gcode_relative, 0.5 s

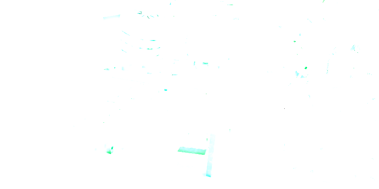R 431 -89 179, 0 0 -100, 0 -100 0, 128. L 354 303 129, 0 0 -100, -24 -97 0, 20. Base. Camera -231 837 403, 73 -58 -36, -62 -79 1

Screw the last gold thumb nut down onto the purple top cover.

T2 G91 G1 X0.0 Y0.0 Z0.0 A0.1 B0.1 C-64.3 S12.2
